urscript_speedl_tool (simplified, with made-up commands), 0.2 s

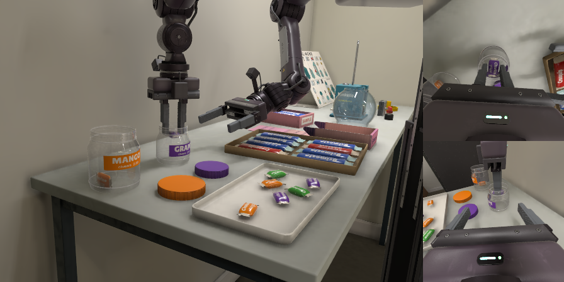R 20 180 901, -78 25 -58, -60 0 80, 110. L -83 189 846, 0 100 -1, 89 0 46, 27. Base. Camera 265, 1 24 97, 100 -3 0

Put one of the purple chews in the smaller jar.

right: speedl(in_tool([0.000, 0.000, 0.000, 0.00, 0.00, 0.00]), a=5)
right: rq_move(0)
left: speedl(in_tool([0.000, 0.000, 0.000, 0.00, 0.00, 0.00]), a=5)
left: rq_move(182)
set_base([0.000, 0.000, 0.00])
